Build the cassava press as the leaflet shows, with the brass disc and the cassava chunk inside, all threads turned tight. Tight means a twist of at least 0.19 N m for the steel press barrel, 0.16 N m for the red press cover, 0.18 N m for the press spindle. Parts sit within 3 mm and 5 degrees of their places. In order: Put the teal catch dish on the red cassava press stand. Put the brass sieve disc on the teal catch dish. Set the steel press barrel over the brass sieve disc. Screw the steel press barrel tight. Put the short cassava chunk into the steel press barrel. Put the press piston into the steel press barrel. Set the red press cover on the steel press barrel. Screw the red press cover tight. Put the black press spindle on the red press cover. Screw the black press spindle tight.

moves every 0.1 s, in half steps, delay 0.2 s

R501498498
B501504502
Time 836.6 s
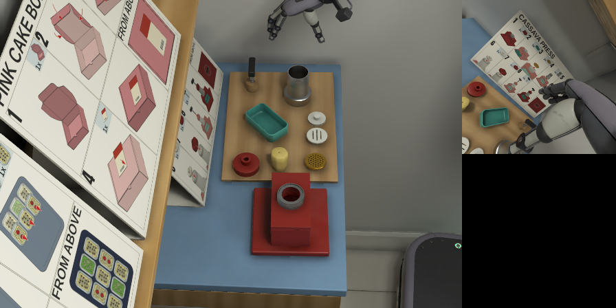C549 R522755551500600500402500518081t513490603i518589604m503590605r489590602e611699583

B503513508
B506526515
B510539523
B512549529
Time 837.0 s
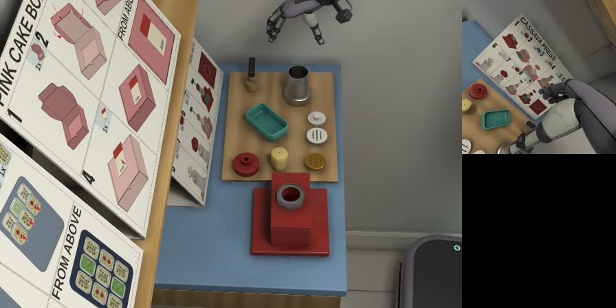C549 R521754548500600499401500516081t513490603i518589604m503590605r489590602e610699580

B513557534
B514562537
B515564538
B514562537
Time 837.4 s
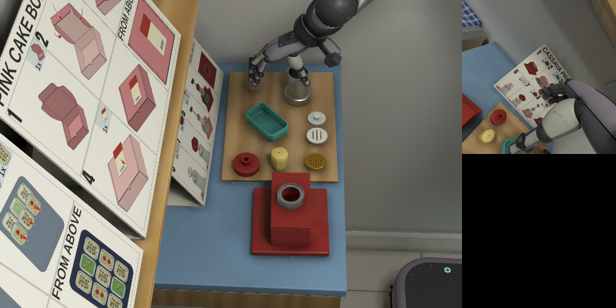C549 R512755519500600500400500509081t513490603i518589604m503590605r489590602e599699558

B513558534
B511550530
B509540524
B507528517
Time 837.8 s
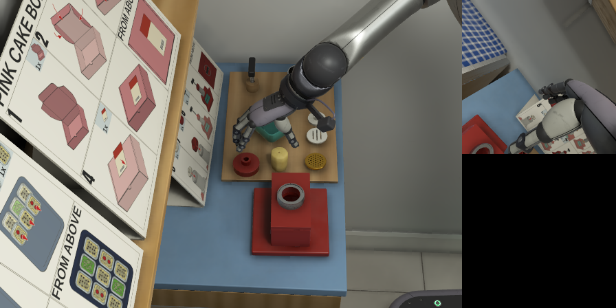C549 R504755475500600500400500497081t513490603i518589604m503590605r489590602e587699528

R504498508 B504515509
hold
hold
hold
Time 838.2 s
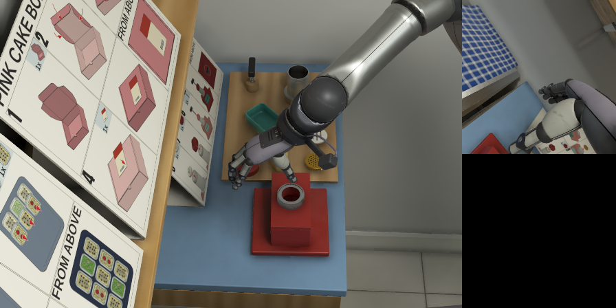C549 R503755458500600500400500493081t513490603i518589604m503590605r489590602e582699512

hold
hold
hold
Rt500497499i500504498m500502499
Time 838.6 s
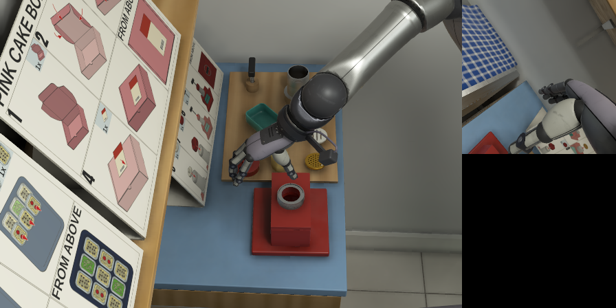C549 R503755460500600500400500493081t513490603i518589604m503590605r489590602e582699512

Rt500490495i500512494m500508496r500505498
Rt499484491i500516491m500512493r500511494
Rt499483488i500517489m500518488r500518488
Rt498488490i500514489r500514490
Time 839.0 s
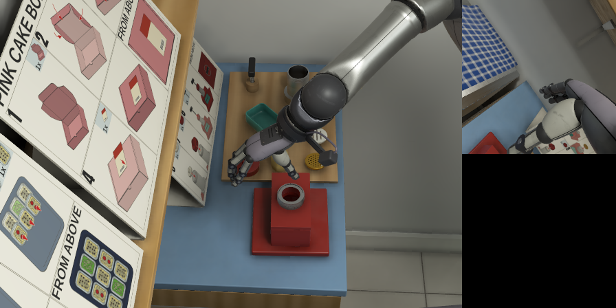C549 R503755460500600500400500493081t512487602i518591603m503592604r489591602e582699512

Rm500509492
Ri500506494m500504496r500506495
Rt501499499i500502497
R502500504500502500500t502503503i500494504m500495504r500496503
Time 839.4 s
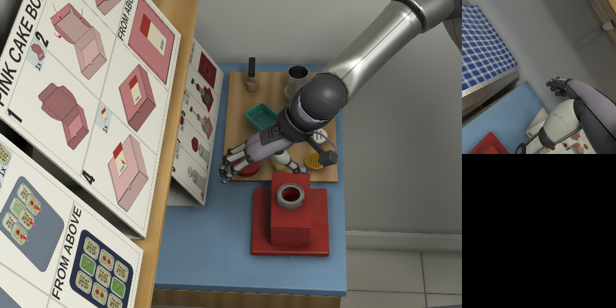C549 R503755460500600500400500493081t511470590i518609592m503609592r489608591e582699512

R502502523500506500500t502504504m500495504
R502508548497512500500m500495504
R502524579497520500500t500503502m500497502
R503540601494526501500t500501501m500501500e525486539
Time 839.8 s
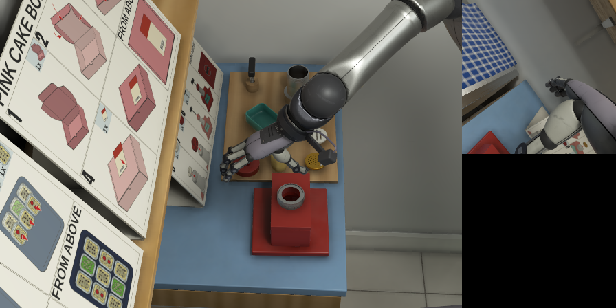C549 R503755461500600500400500494081t512471592i518606594m503607594r489607591e583699512

R504556615494530501500t500503501i500497502m500499501e526488534
R503562619494532501500t500501500i501500500e524490530
R503566619494534501500t500503501i500498501m500498501e517494524
R503568619494534501500t500507504i500496502m500497501e512496517
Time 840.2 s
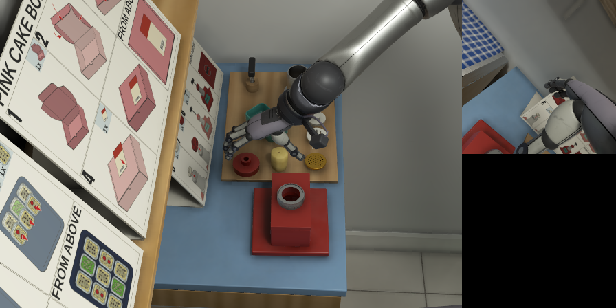C549 R504762479499600496400500510081t513474594i518602596m503605596r489605593e586697519

R503570616496532502500t500499499i499500500m500499500e505498509
R504570615496532502500t500502501i500498501m500498501e500500503
R504572615496532502500t500496498i500504498m500502500e492502494
R504572615496534502500e485506487
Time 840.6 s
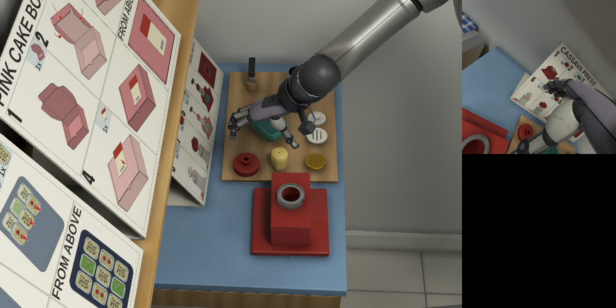C549 R504774499498600493404500529081t513478596i517601597m503603596r489605593e589696522

R504574615496532502500e474510478
R502574613496532502500e466516469
R504576612496532502500e455524457
R504574612496534505500e444536449
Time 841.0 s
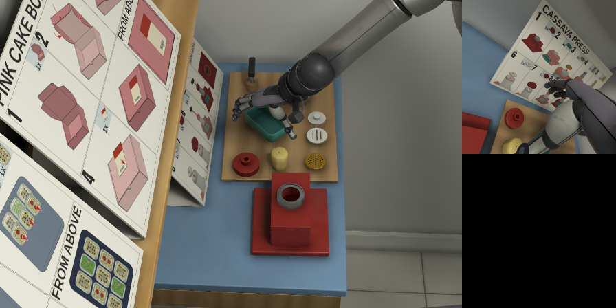C549 R504787519495599491412500547081t513475595i518604595m503604597r489605593e587697521

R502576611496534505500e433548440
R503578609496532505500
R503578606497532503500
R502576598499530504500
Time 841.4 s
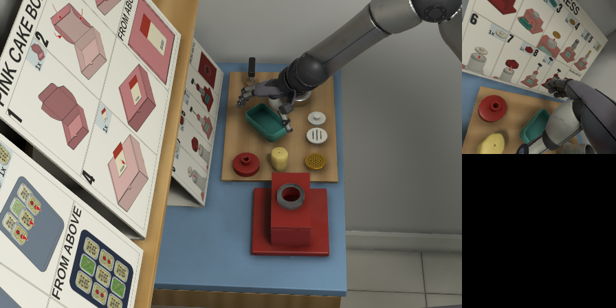C549 R504801539492599489423501563081t513475594i518604595m503604597r489605593e578702514

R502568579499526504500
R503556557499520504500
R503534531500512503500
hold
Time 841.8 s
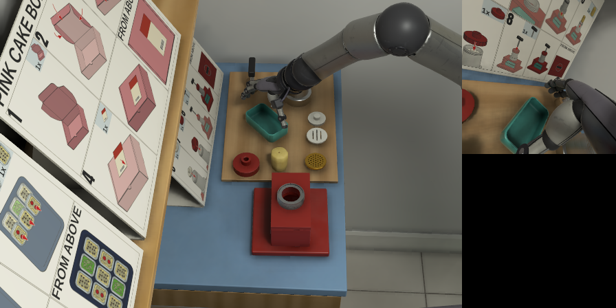C549 R504814555488599488434501575081t513475594i518604595m503604597r489605593e565715508

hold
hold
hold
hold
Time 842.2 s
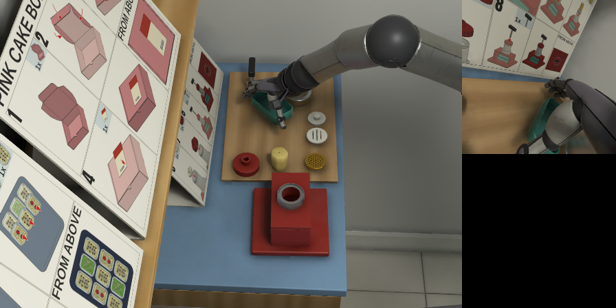C549 R505817558487598489437500578081t513475594i518604595m503604597r489605593e561721507

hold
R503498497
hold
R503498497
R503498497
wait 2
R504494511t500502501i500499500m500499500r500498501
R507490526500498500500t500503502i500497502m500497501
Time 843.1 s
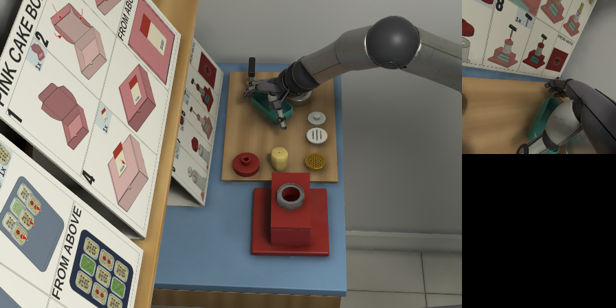C549 R505817557487599489437500578081t513475594i518604595m503604597r489605593e561721506

R513490547500496500500t500502501i500498501m500498501r500498501
R517494558t500503502i500498502m500498501
R517500558500496500500t500508504i500495502m500497501
R512506546500496500500t500512505i500493503m500496501
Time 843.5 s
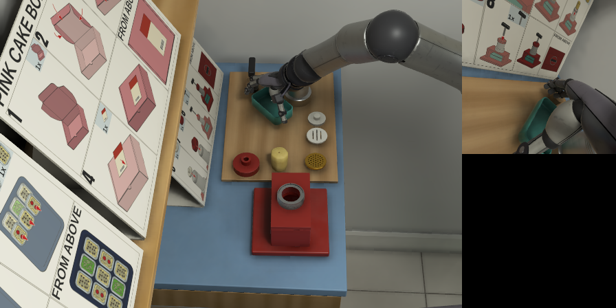C549 R506816562487599489436500577081t513477596i518602596m503602597r489603594e561720509

R508504528t500498499i500501499m500501500
R504502511
Ri500505498
hold
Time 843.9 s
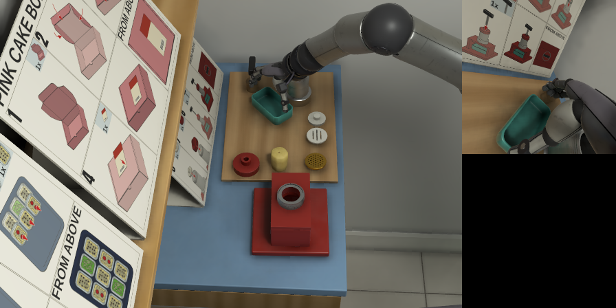C549 R508817570487599488435500576081t513483599i518598598m503600598r489603594e560721515

hold
R504518501502504501500
R506536502502508501500
R506550499500508500500
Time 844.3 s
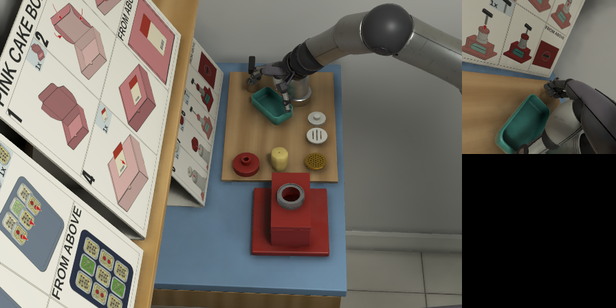C549 R508817570487599489435500576081t513477596i518602596m503602598r489603594e560721515

R503548500500506500500
R501532498
R501516498
hold
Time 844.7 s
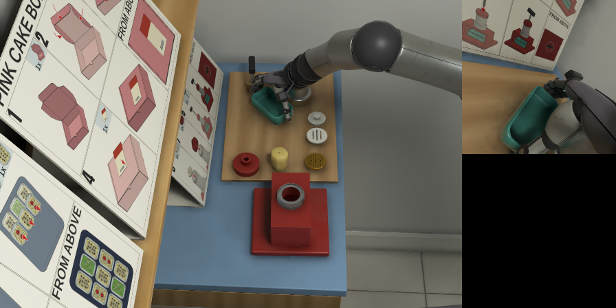C549 R508824571487599489438500578081t513477596i518602596m503602598r489603594e556729513

hold
hold
Rt500506504i500491506m500491506r500493505
Rt500512507i500488508m500488508r500489507
Ri500487507m500487506r500489507
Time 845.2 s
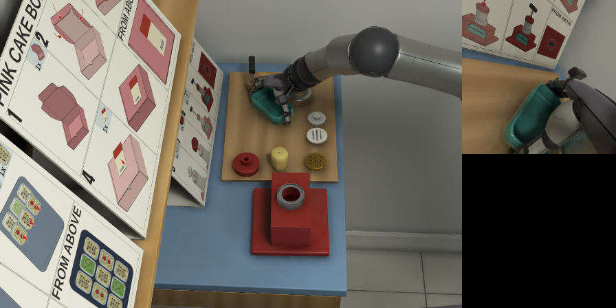C549 R508826571486599489438500578081t512477596i518602597m503602598r489602594e555731512

Rt500504502i500495502m500499499
R503502497t500505501i499493502r500499500
Rm500502498r500499500
Rt499506502
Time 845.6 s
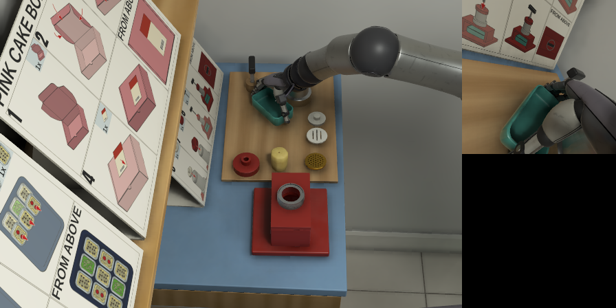C549 R508826571486599490438499578081t513479599i518597600m503594603r489594601e555731512

Rt500506502i500494503m500497501r500499500e496514483
Rt499507502i500493503e491530467
Rt500507503i500492504e489542457
R501494498t499508502i499490504m500497501e494528466
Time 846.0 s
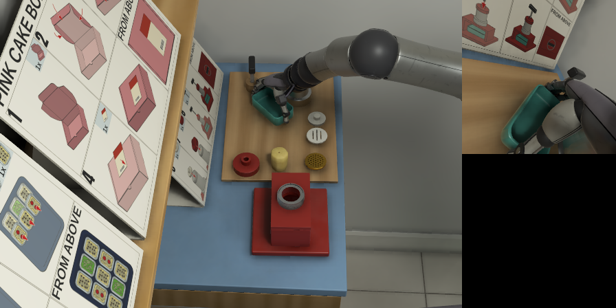C549 R509826571486599490438499578081t513483600i518596600m503594602r489594600e555732511

R501488498e500510482
R501478498t499510503i499488504
R503466497t499509503i500488504m500495501
R510448482500506500500
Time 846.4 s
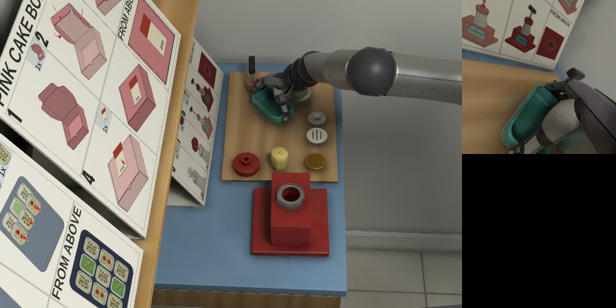C549 R509825571486599490438500578081t513485600i517596601m503594602r489594599e553737505

R521430462500510500500t499512503i500488504r500498501e539428472
R535416438500518500500e558406457
R546410422500520500500t500515504i500488504m500495501e579392454
R546422422500520500500i500487504m500494501r500497501e584398468
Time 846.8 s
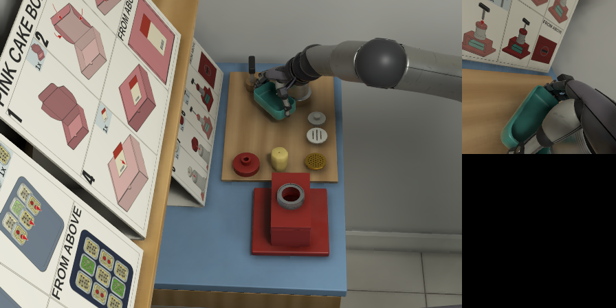C549 R510816567486598490441500581081t512485600i518595601m503593603r490594600e557730502

R540438432500516500500e582406498
R535456446500514497500e589394578
R526458449500512500500t499516504e590398611
R531450435499512502500
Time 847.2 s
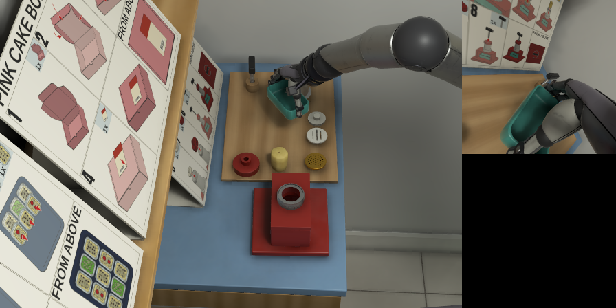C549 R517804555485598492451499587081t513485600i518595601m503593603r490594600e570713496

R540438414499516502500
R551434394498520499500
R557436384500522497500
R556448385500522497500e572472513
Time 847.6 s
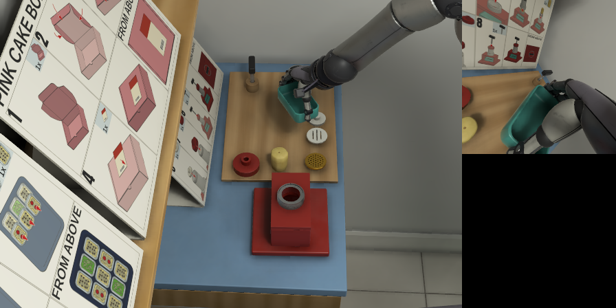C549 R523795544483598493458499591081t513485600i518595601m503593603r490594600e586697510

R550460389500522497500t498515504m500493502e540486571
R545470389498522499500e513496575
R541482384498522499500e496502530
R538504378498522499500e471510481
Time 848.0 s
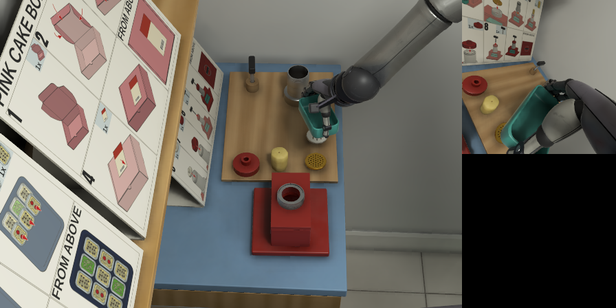C549 R531787527483598496469499595081t513485600i518595601m503593603r490594600e599692513

R533534372498524499500e440520456
R523566381498524499500
R506594404498524499500
R496616427498524499500
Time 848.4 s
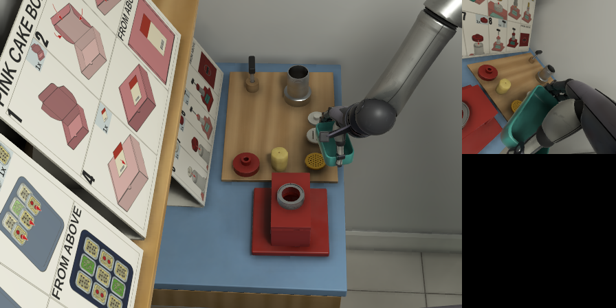C549 R538787504482598498483499599081t512485600i518595601m503593603r490594600e596693515

R486624445498524499500
R483620460498520499500e412582440
R483600476498518499500e424576466
R487576487499512502500e446560481
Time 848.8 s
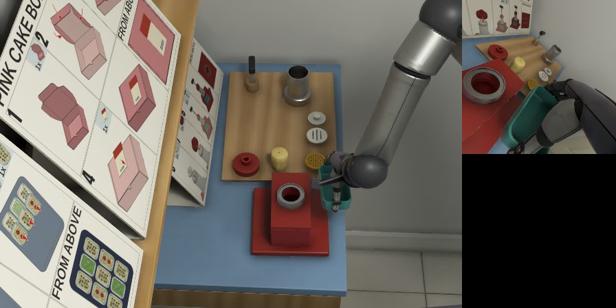C549 R537806492483598500498499600081t512485600i518595601m503593603r490594600e580702500

R493548496e468538489
R498526499e484522492
R501510498500500500500e494508495
Rt499514503r500497501
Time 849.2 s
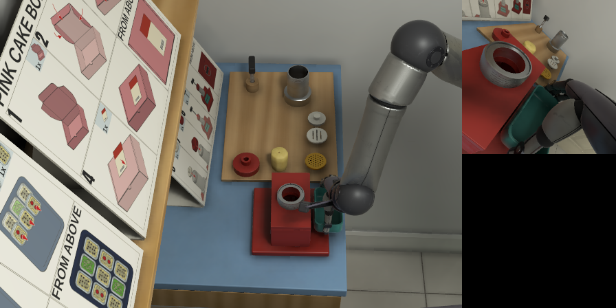C549 R535819490482598501505500600081t512485600i518595601m503593603r490594600e569714495

hold
hold
R489506501
R479510501
R475516502
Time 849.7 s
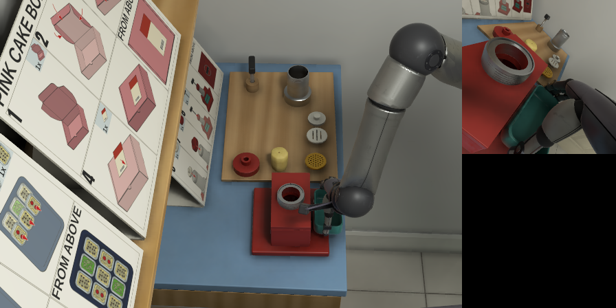C549 R535820490483598501505500600081t512486601i518595601m503593603r490594600e569715494

R479514501e482520509
R489510501
hold
hold
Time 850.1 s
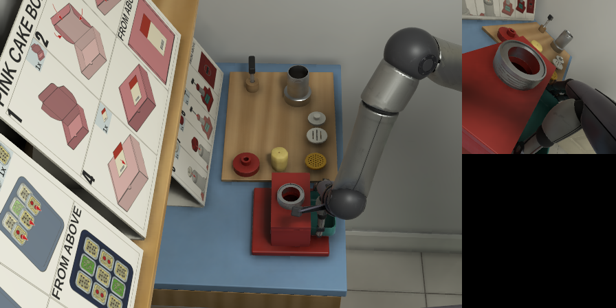C549 R531822490483599501505499600081t513486601i518595601m503593603r490594600e566718494

hold
Rt499506502i500493503m500496501r500498501
Rt501500500i500500501m500500501r500500501
Rt499499499i500501499m500502499r500502499
Rt499498499i500502498m500503498r500503498
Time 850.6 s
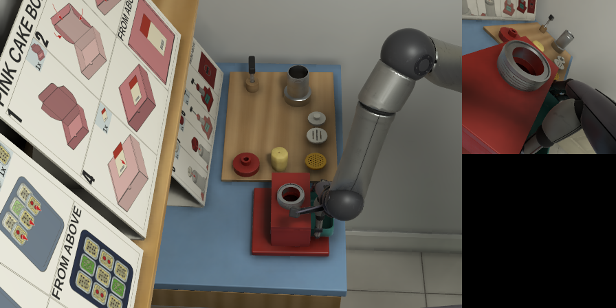C549 R530823490483598502505499600081t513485600i518595601m503594603r490594600e565718495

Rt500496498i500503497m500504497
Rt500495497i500501497m500506495r500505496
R500502497t500495497i500502497r500505497
Rt498496497i500502496
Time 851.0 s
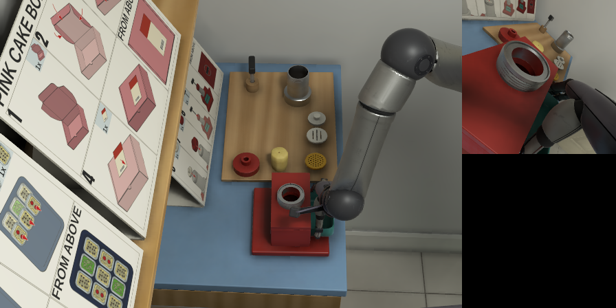C549 R530823490483598502505499600081t512483599i518599599m503596602r489596599e565718495

Rt500499499i500502498r500502499
Rm500501500
R511498499i500500501
R525498498
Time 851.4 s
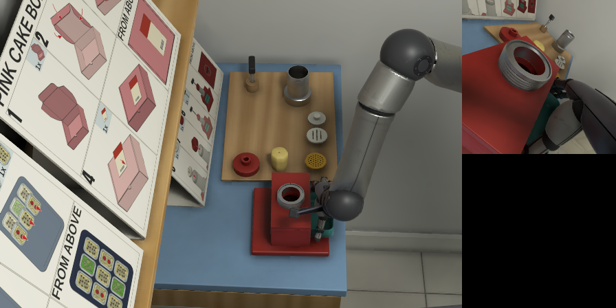C549 R530823490483598501505499600081t512477596i518601596m503601598r489602595e565719495

R544498497
R559498494e509486505
R562498494e504488511
R556498495
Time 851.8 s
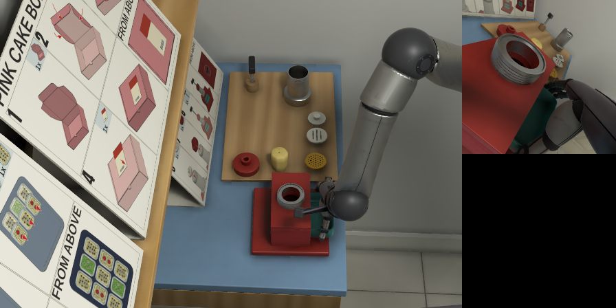C549 R532823490483598501505500600081t512478596i518602597m503602598r489602595e566718495

R538498498
R521498499
hold
hold
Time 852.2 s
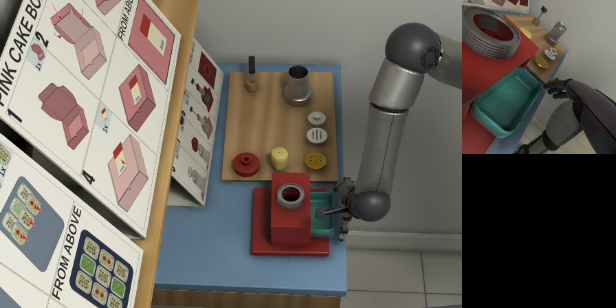C549 R543823489482598501505500600081t512478596i518602597m503602598r489602595e567716496

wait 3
Ri500499500
Rt500502502i500496503m500498502r500493502
Rt501506504i501492505m501494504r500464503
Rt499510506i502490506m502490506r501438483
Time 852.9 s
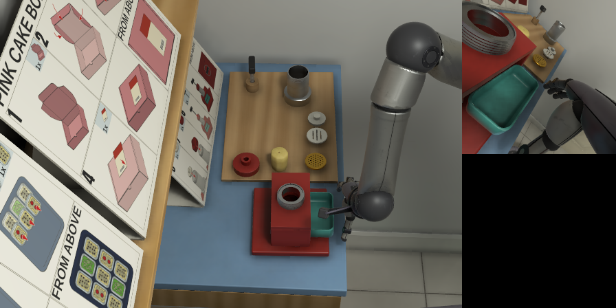C549 R544823489483598501505500600081t512478596i518602597m503602598r489602595e568715496

Rt499510506i502491505m502490506r502442462
Rt500507504m501493504r501466462
hold
hold
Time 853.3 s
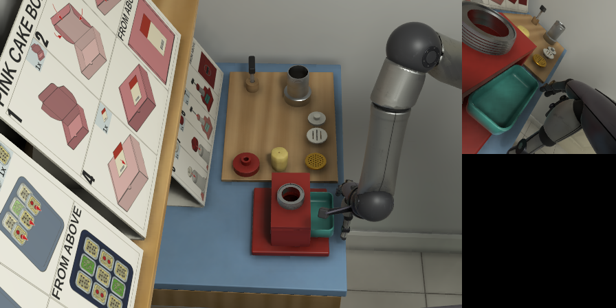C549 R544823489483598501505500600081t512486602i520592603m505593603r491543582e568715496

Rr501500495
R501500498499500502500t500509501i500489501m500491500
R501500498499502504500t500514501i500486501m500488500
R503500500500504510500i500491501m500489500
